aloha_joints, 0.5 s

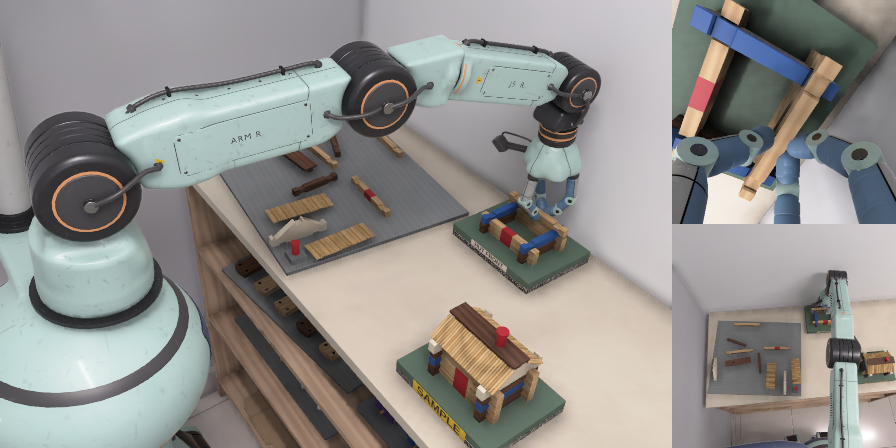R joints 10 74 27 1 71 -8, 704 -122 74, 4 -1 -100, 100 -4 4, 7, tips 0 -16 147, 7 7 144, -5 7 144. Torso joints 306. Base. Camera -150 -731 828, 44 65 -63, 83 -56 0
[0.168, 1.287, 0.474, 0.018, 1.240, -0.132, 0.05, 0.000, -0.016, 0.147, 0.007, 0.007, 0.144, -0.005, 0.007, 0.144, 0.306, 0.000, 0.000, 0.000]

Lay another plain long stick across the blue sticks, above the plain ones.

[0.168, 1.291, 0.474, 0.018, 1.235, -0.133, 0.00, 0.000, -0.007, 0.143, 0.002, 0.002, 0.141, 0.000, 0.000, 0.141, 0.306, 0.000, 0.000, 0.000]
